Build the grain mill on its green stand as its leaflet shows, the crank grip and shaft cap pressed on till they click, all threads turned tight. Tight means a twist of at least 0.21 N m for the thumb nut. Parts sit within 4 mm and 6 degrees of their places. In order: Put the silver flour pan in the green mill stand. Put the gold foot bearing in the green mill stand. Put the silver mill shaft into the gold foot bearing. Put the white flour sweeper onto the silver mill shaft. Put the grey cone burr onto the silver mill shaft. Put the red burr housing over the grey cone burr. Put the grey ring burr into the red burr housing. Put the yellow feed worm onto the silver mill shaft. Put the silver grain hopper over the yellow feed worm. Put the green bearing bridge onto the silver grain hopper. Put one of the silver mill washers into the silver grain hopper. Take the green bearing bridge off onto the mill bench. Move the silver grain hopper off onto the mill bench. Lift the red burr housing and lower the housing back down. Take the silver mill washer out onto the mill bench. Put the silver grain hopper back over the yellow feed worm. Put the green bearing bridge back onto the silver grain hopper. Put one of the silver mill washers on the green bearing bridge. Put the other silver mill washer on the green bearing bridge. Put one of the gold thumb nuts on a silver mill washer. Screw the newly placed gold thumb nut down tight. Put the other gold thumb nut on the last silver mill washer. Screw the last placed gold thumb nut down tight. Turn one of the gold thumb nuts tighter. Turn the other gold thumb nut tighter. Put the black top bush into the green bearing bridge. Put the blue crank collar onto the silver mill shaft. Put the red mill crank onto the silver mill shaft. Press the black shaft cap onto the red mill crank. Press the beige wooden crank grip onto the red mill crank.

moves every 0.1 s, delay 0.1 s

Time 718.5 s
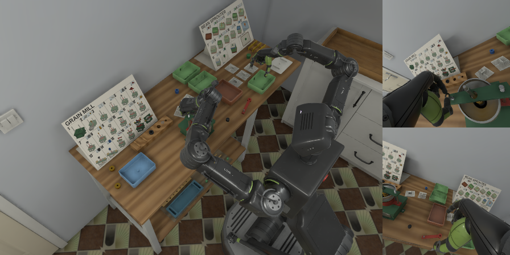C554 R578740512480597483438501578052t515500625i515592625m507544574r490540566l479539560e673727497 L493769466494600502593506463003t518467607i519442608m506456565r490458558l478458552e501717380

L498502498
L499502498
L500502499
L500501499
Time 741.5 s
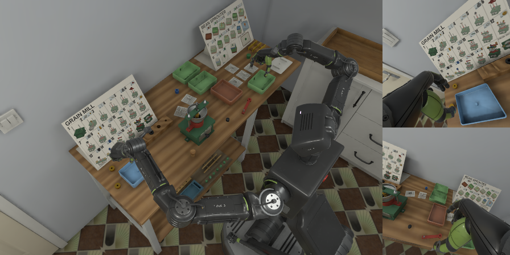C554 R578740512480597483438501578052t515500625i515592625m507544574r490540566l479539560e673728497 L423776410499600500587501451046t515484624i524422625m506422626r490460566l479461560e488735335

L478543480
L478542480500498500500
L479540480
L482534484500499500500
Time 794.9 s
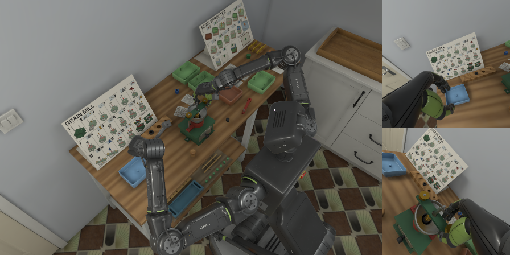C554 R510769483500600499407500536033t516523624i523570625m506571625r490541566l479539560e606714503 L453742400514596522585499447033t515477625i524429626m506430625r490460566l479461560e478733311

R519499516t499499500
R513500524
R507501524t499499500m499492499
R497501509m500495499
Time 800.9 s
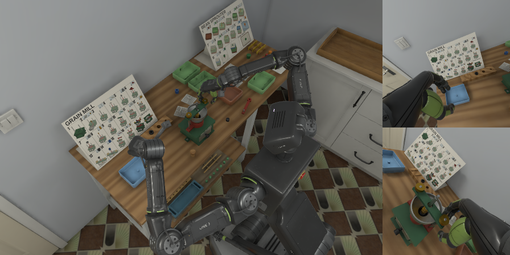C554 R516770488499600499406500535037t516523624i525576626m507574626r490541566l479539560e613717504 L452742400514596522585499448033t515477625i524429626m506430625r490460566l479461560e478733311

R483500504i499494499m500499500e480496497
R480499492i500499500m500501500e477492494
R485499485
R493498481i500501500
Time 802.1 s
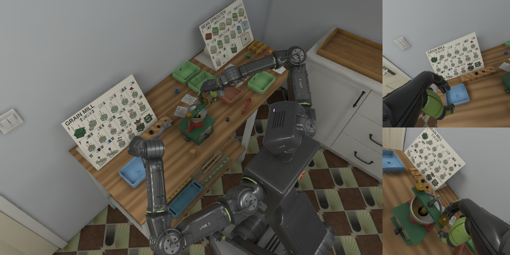C554 R516770489500600499407500536036t516523624i525576626m506572626r490541566l479539560e613717504 L452742400514596522585499448033t515477625i524429626m506430625r490460566l479461560e478733311

R483500503i499495499m500499500e481495497
R481499492i500499500m500501500
R486499486
R493498481m500501500
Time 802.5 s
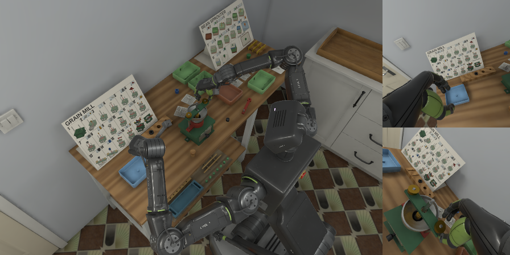C554 R511770491500600499407501536034t513521624i524570625m506570625r490541566l479539560e608716504 L453742401514596522585500447033t515477625i524429626m506430625r490460566l479461560e478733311

R498498480t507506500
R506499493t508509500
R514500508
R513499510t500501500
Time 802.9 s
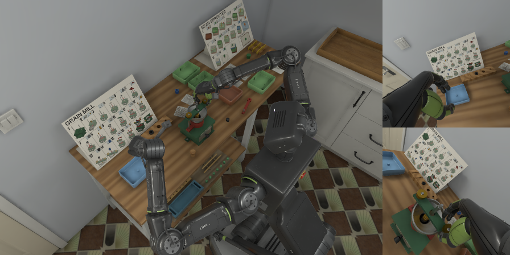C554 R511770486500600500407500536032t516523625i524571625m506571625r490541566l479539560e606715503 L452742400514596522585499447033t515477625i524429626m506430625r490460566l479461560e478733311

R507499505t498499500
hold
hold
R501492500 L507501510499501501500t500504500i500497500m500496501
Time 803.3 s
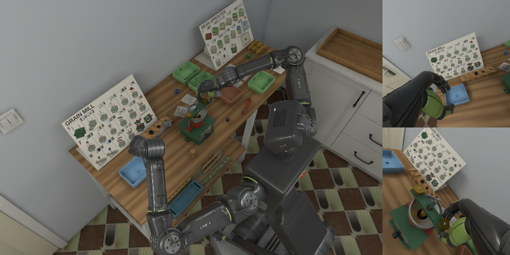C554 R513770488500600499407500536032t515523625i524571625m506571625r490541566l479539560e609716504 L453742400514596522585500447033t515477625i524429626m506430625r490460566l479461560e478733311

R503485501 L514503523498502502500
R509480505499503501500 L520504535496503503500m500497500
R517478510498505502500 L524505541496503503500
R527477516496508503500e530498499 L525506544496504504500
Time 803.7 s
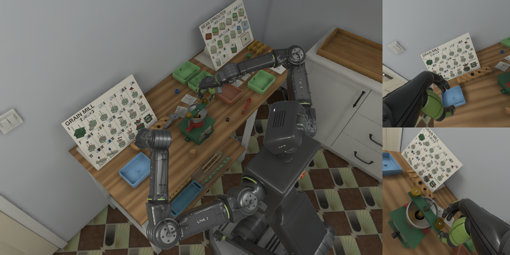C554 R515764489499600499408500539032t515523625i524571625m506571625r490541566l479539560e611715503 L458744411512598518583500445040t515481625i524426626m506426625r490460566l479461560e476729317

R536478522495512503500 L526506544496504504500e494479539
R541478525495513504500 L526507543496503504500e496479542
R544479527494514504500 L525506543496504504500e498481545
R545479528494514503500 L525507544495504503500e501483548
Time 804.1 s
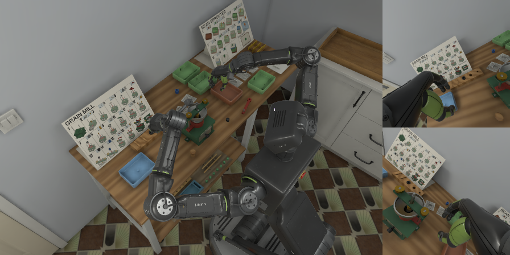C554 R530754499492599492416498554032t515523625i524571625m506571625r490541566l479539560e628716503 L469747430507599511580501440040t515481625i524426626m506426625r490460566l479461560e473720334

R544480527494514503500 L525507544496504503500e504485550
R543480526494514504500 L524507543496504504500e506487549
R541480524495514504500 L522506540496503504500e509490547
R535483520496512503500 L520506534497503503500e510493540
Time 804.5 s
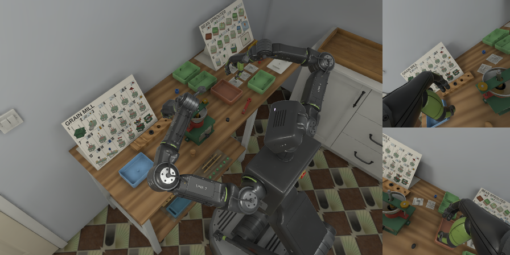C554 R549746511484598485430499571032t515523625i524571625m506571625r490541566l479539560e645723502 L479751450503600503576500435040t515481625i524426626m506426625r490460566l479461560e474714356

R527486516496509502500 L515505526498502502500
R514491508 L507501513
hold
hold
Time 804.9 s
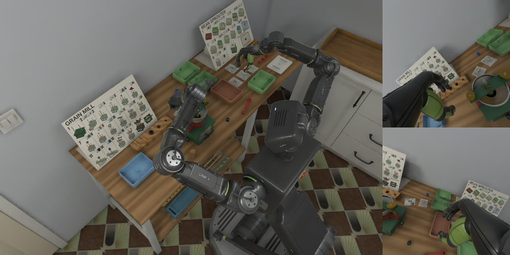C554 R558741517479596483438500578032t515523625i524571625m506571625r490541566l479539560e653728500 L485753460500600499575499433040t515481625i524426626m506426625r490460566l479461560e478711370

L500499498
hold
R501499499500501500500
L501499499
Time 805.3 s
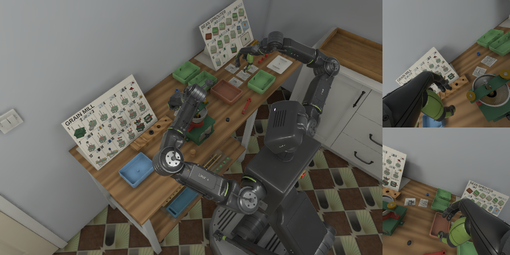C554 R558741517480596483437500578032t515523625i524571625m506571625r490541566l479539560e653728500 L485753459500600500575500433040t515481625i524426626m506426625r490460566l479461560e478711370

L501499499
hold
hold
hold
B500499500
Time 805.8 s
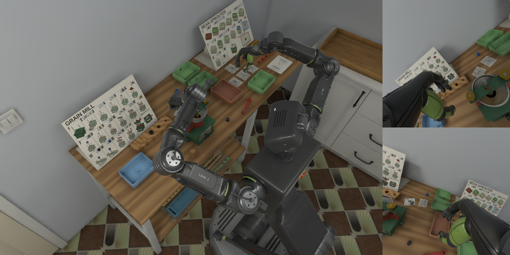C554 R558741517479596483438501579032t515523625i524571625m506571625r490541566l479539560e653728500 L485753460500600500575500433040t515481625i524426626m506426625r490460566l479461560e478711370

B499492500
B498480501
B498471502
B498471502
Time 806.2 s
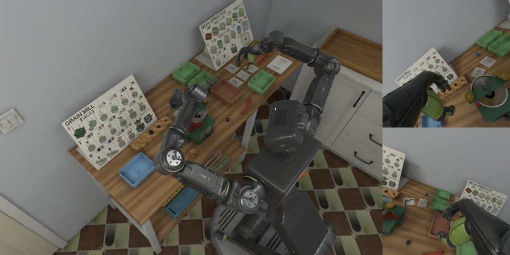C554 R559741518480597484438500578032t515523625i524571625m506571625r490541566l479539560e655728503 L486753461501600500575500434040t515481625i524426626m506426625r490460566l479461560e481711373

B499481501
hold
hold
hold
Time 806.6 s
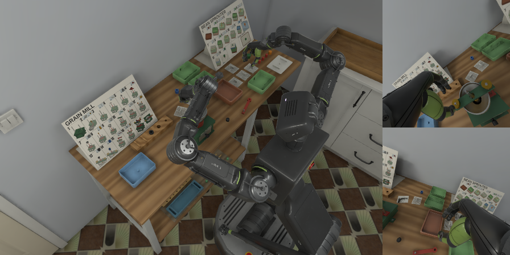C554 R568742528479596482438501578032t515523625i524571625m506571625r490541566l479539560e661728509 L496753470499600499575500434040t515481625i524426626m506426625r490460566l479461560e487712378

hold
hold
hold
hold
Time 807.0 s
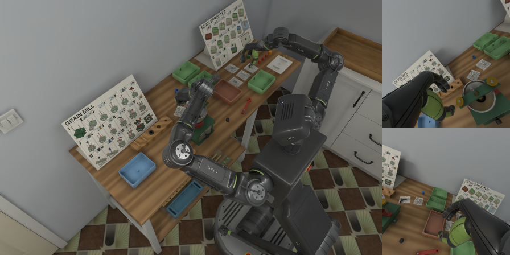C554 R565741524480597483438500578032t515523625i524571625m506571625r490541566l479539560e661728509 L492753467501600500575500434040t515481625i524426626m506426625r490460566l479461560e486711378

hold
hold
L499501498
R501499499 L500509498
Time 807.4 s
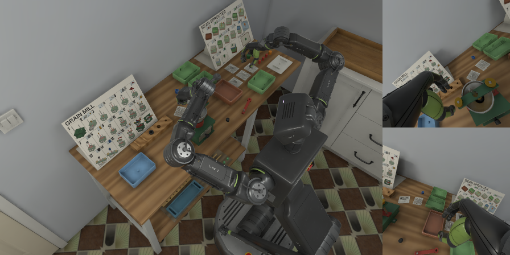C554 R566741525480596483438501578032t515523625i524571625m506571625r490541566l479539560e661728509 L493753468500600500575500434040t515481625i524426626m506426625r490460566l479461560e486711378

L500517497
L499522496
L498520496500501500500
L498513496
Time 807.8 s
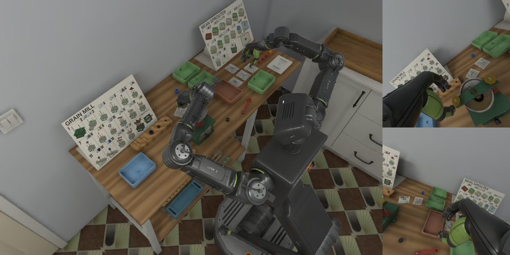C554 R566741526479596483438501578032t515523625i524571625m506571625r490541566l479539560e661728509 L493759467500600500575500434040t515481625i524426626m506426625r490460566l479461560e485714377

hold
hold
hold
hold
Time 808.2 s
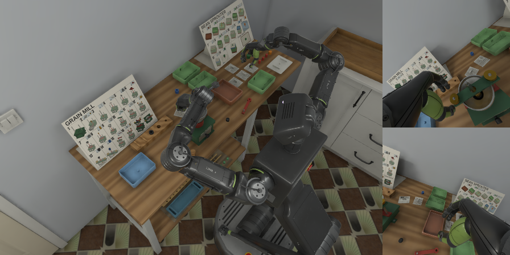C554 R566741525480596483438501578032t515523625i524571625m506571625r490541566l479539560e661728509 L492763466500600500574500433040t515481625i524426626m506426625r490460566l479461560e484716377

hold
L499499498
hold
hold
hold
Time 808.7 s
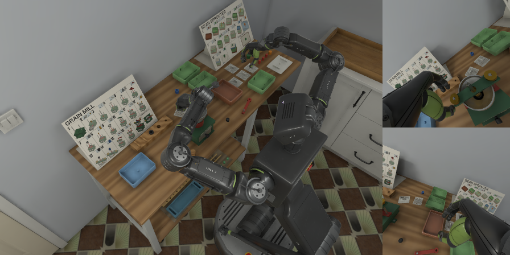C554 R566741525480596483438501578032t515523625i524571625m506571625r490541566l479539560e661728509 L492763466500600500574500433040t515481625i524426626m506426625r490460566l479461560e484716377

L501504499
L501509500
L501512500
L501512499
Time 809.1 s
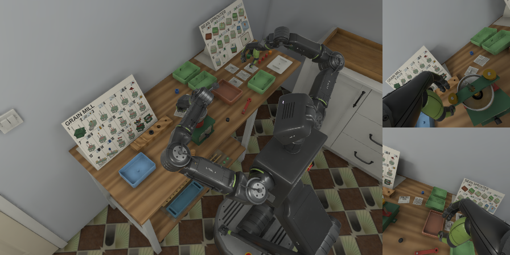C554 R566741525480596483438500578032t515523625i524571625m506571625r490541566l479539560e661728509 L492765466500600500574500433040t515481625i524426626m506426625r490460566l479461560e483717377

L501510498
L500508498
Le500499500
hold
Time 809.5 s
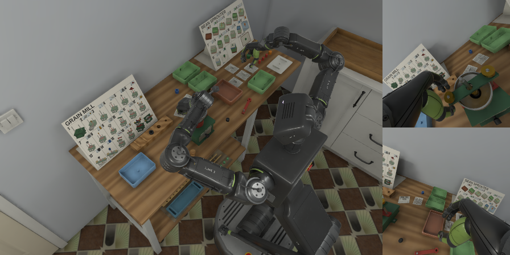C554 R566741525480596483438501578032t515523625i524571625m506571625r490541566l479539560e661728509 L493770467500600500574500433040t515481625i524426626m506426625r490460566l479461560e482719378

hold
hold
Lt500494500i500506500m500505500
L500500499
Lt500494500i500506500m500505500
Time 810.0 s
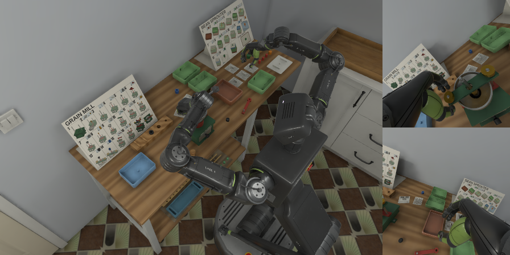C554 R566741525480596483438501578032t515523625i524571625m506571625r490541566l479539560e661728509 L493770467500600500574500433037t515480625i524427626m506427625r490460566l479461560e482718378

Lt500495500i500506500m500505500
Lt500495500i500506500m500505500
Lt500500499i500506500m500505500
L500499499i500501499m500505500
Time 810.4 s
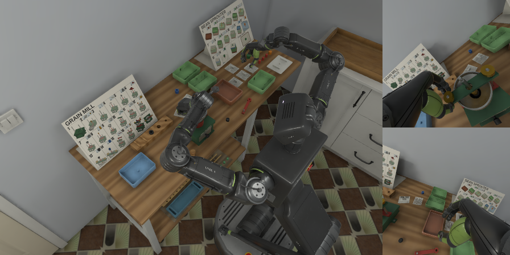C554 R566741525480596483438501578032t515523625i524571625m506571625r490541566l479539560e661728509 L493770467500600500574500433024t515474625i524435626m506434625r490460566l479461560e482719378

Li500501499m500505500
Lm500505500
Lt501494499i499504499m500501499
Lt502485497i499508498m500505497r500500497l500499498
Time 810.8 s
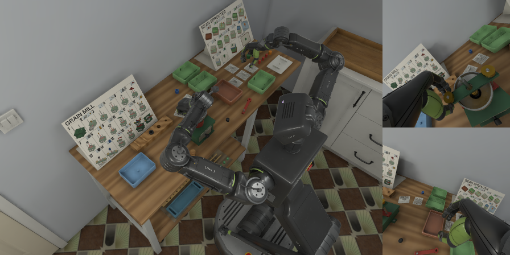C554 R566741525480596483438501578032t515523625i524571625m506571625r490541566l479539560e661728509 L493770467500600500574500433023t515476624i524436625m506438626r490460566l479461560e482719378

Lt502478494i498512497m499509495l501500497
Lt502478493i498512496m499510495r500500497l501500497
Li498513496m499511495r500500497l501499497
Lt503479494r500500497l500500498
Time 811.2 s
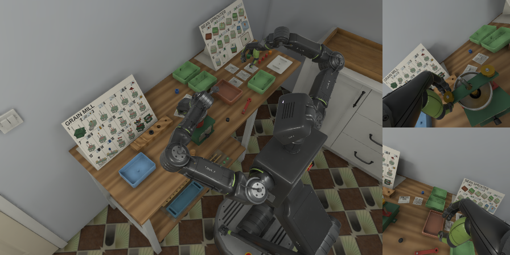C554 R566741525480596483438501578032t515523625i524571625m506571625r490541566l479539560e661728509 L493770467500600500574500433019t514472624i524437625m506439625r490460563l479461556e482719378

Lt504479494r500500497l500500498
Lm500510496r500500497l500500498
L501499498501507500500
L501499499500520500500r500499498l500499498
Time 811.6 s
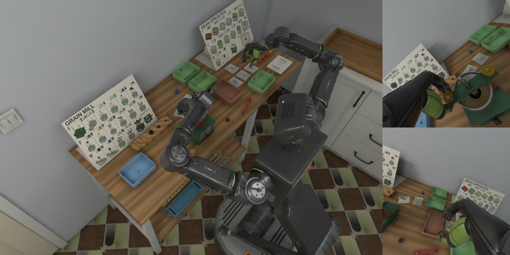C554 R566741525480596483438501578032t515523625i524571625m506571625r490541566l479539560e661728509 L493770467500600500573500432019t514473624i524438625m506439625r490460559l479460554e482719378

L501499499500528499500
L501499499500531499500
L501499498500532500500r499499499l500499499e493514485
L501499498501532500500
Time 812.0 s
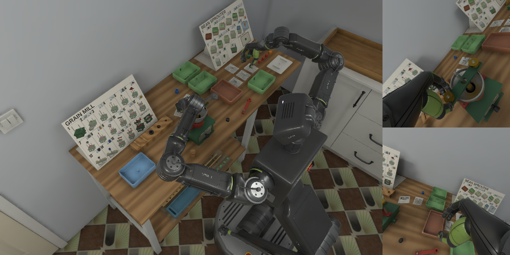C554 R566741525480596483438501578032t515523625i524571625m506571625r490541566l479539560e661728509 L493770467501600500540499408019t515472624i524437626m506439625r491459557l479459552e479724371

L501499498501532500500
L501499498500532500500t502479493r500499499
L501499498500525500500
L501499498500513500500
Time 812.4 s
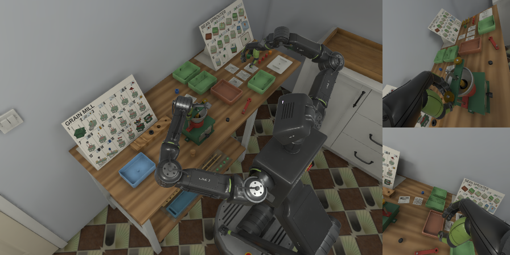C554 R566741525479596483438501578032t515523625i524571625m506571625r490541566l479539560e661728509 L493770467500600500499500400019t515472624i524437626m506439625r490458557l478459551e476731368

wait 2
Lt501484496i498510497m500507497
Lt500495499i499504499m500503499
Lt500501500i500499500m500499500
Lt500503500i500497500m500497500
Lt500505500i500495500m500495500
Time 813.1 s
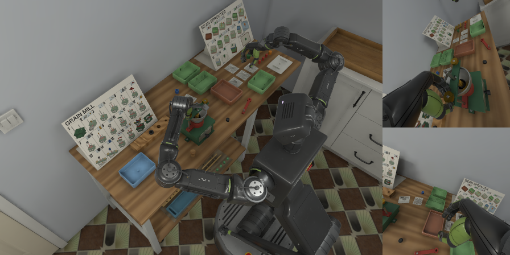C554 R566741525479596483438501578032t515523625i524571625m506571625r490541566l479539560e661728509 L493770467500600500487500401022t515473624i524436626m506438625r490458556l478459551e476733369

Lt500506500i500492500m500491500r500500503l500501502
Lt500502500i500495500m500492500r500501504l500502505
Lm500496500r500500505l500501504
Lr500500504
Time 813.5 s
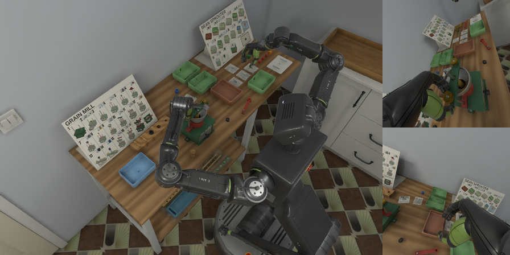C554 R566741525479596483438500578032t515523625i524571625m506571625r490541566l479539560e661728509 L493770467500600500488500401035t515479624i524428626m506429625r490458559l478460554e476733369

Lr500500503l501500502
hold
Lr500500502l500500502
Ll500500502
L500499498500497500500r500501501
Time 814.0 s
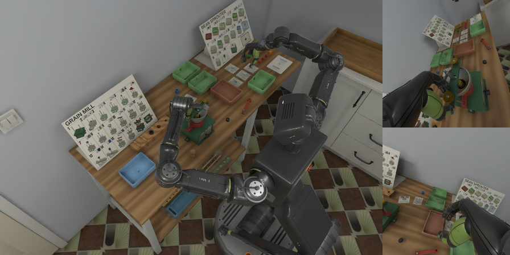C554 R566741525480596483438501578032t515523625i524571625m506571625r490541566l479539560e661728509 L493770467500600500488500401034t515478624i524428626m506428625r490458564l478460558e476733369

L500499498500482500500r500501501e503487497
L500499499500466500500r500501501
L501498499500459500500r500501501l501501501
L501499499500457500500
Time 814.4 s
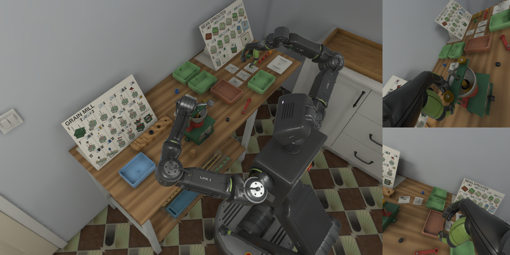C554 R566741525480596483438501578032t515523625i524571625m506571625r490541566l479539560e661728509 L493771467501600500522499402034t515478624i524428626m506428625r490459565l478460559e477728368

L500499499501458500500
L500499499501460500500e513479523
L500499499500475500500
L500498499500491501500
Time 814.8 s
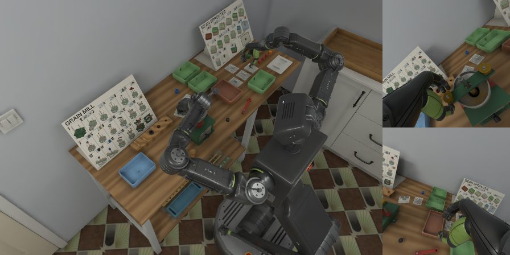C554 R566741525480596483438501578032t515523625i524571625m506571625r490541566l479539560e661728509 L493771467501600500569500428034t515478624i524428626m506428625r490460566l479461560e482719376

hold
hold
hold
hold
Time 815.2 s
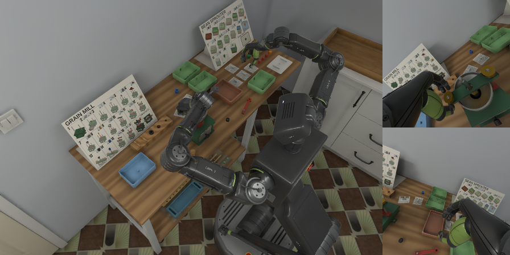C554 R566741525480596483438501578032t515523625i524571625m506571625r490541566l479539560e661728509 L493770467500600500575500433034t515478624i524428626m506428625r490460566l479461560e483718377

L501499499
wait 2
Lt500496500i500507499m500505500
hold
Lt500496500i500506500m500505500
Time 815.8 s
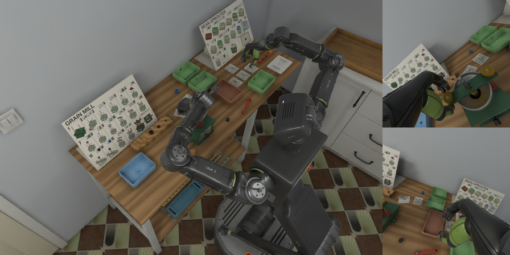C554 R566741525480596483438501578032t515523625i524571625m506571625r490541566l479539560e661728509 L493770467500600500575500433032t515477624i524430626m506430625r490460566l479461560e483718378

Lt500501500i500504500m500505500
Li500505500m500505500
Li500501500m500505500
Lt500499500i500501500m500501500
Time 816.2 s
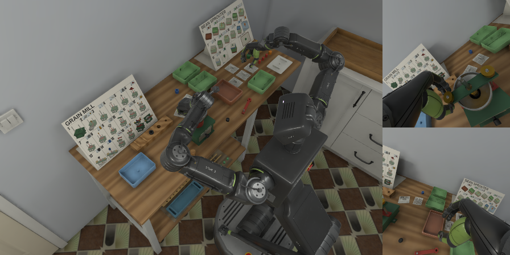C554 R566741525479596483438501578032t515523625i524571625m506571625r490541566l479539560e661728509 L493770467500600500575500433025t515475624i524436626m506436625r490460566l479461560e483718378

L501500498t501490498i499505498m500504498r500500499l500499499
Lt501482496i498509497m500507496r500500497l500500497
Lt501484496
Lm500508497r500500497l501500497
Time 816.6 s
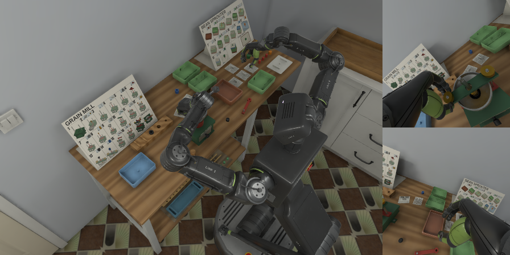C554 R566741525480596483438501578032t515523625i524571625m506571625r490541566l479539560e661728509 L493770467500600500575500433021t515474624i524437625m506437625r490460565l479461558e483718378

Lt501485496i499509497r500500497
Lt501484496r500500497l501499498
Lm499509497r500500497l500500498
Li498509497r500500497l500500498
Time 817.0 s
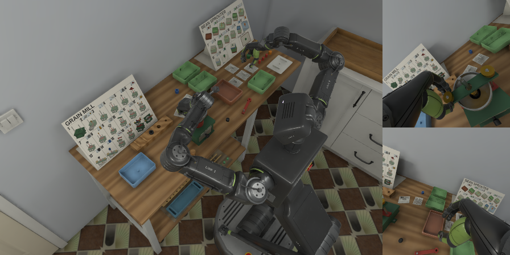C554 R566741525480596483438501578032t515523625i524571625m506571625r490541566l479539560e661728509 L493770467500600500575500433021t515473624i524438625m507437625r490460561l479460555e483718378

L500499498500502499500t501483495i498510497m499509496l500500498
L500499498500514499500t501482495r500499498l500499498
L500499498500526500500t501481495i499511497m500510496
L501499498500531500500t501480494m500510496l500499499
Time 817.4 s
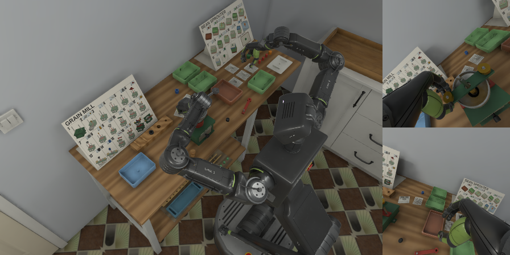C554 R566741526479596483438501578032t515523625i524571625m506571625r490541566l479539560e661728509 L493770467501600500568499427020t515473624i524438625m505438625r490460558l479460553e482719376

L501499498500532500500t501479493i498512496r499499499l500499499
L501499498501532500500m500511495e493515487
L501499498501532500500r500499499l500499499
L500499498500532500500
